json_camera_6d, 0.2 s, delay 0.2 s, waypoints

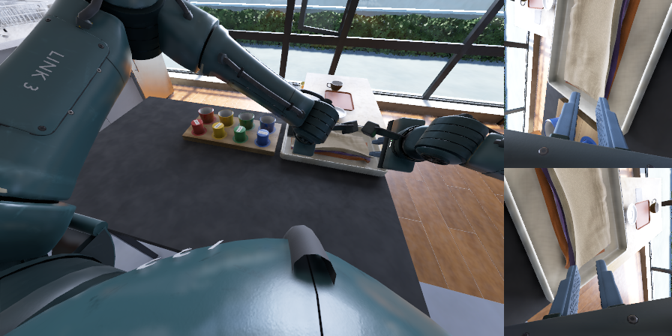R 345 -55 473, 18 -6 98, 17 -98 -9, 22. L 150 -92 507, 18 -6 98, -19 98 9, 22. Base. Head 14 49. Camera 1177, 0 -66 -75
{"right": {"position": [0.345, -0.055, 0.473], "rotation": [-0.969, -0.185, 0.163, 0.172, -0.981, -0.089], "gripper": 0.022}, "left": {"position": [0.150, -0.092, 0.507], "rotation": [0.965, 0.201, -0.170, -0.187, 0.978, 0.093], "gripper": 0.022}, "base": [0.000, 0.000, 0.000], "head": [0.250, 0.850]}

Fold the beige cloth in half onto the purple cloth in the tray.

{"right": {"position": [0.344, -0.054, 0.465], "rotation": [-0.969, -0.185, 0.163, 0.173, -0.981, -0.088], "gripper": 0.022}, "left": {"position": [0.149, -0.091, 0.498], "rotation": [0.965, 0.201, -0.169, -0.187, 0.978, 0.092], "gripper": 0.022}, "base": [0.000, 0.001, -0.001], "head": [0.253, 0.849]}
